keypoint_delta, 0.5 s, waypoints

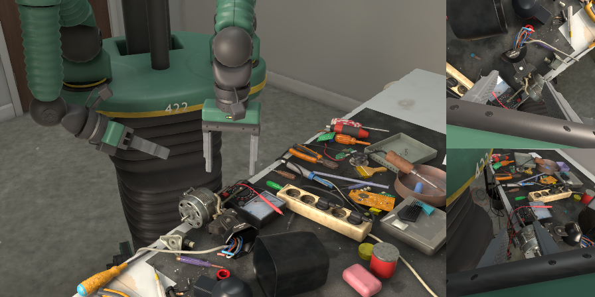R -154 603 960, 77 57 29, 53 -33 -78, 45. L 12 573 853, -1 100 1, -99 -1 12, 79. Camera 796, 0 53 85, 100 1 0

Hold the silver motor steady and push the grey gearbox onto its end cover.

R473577520580405449515441421 L426553492503499519494501481
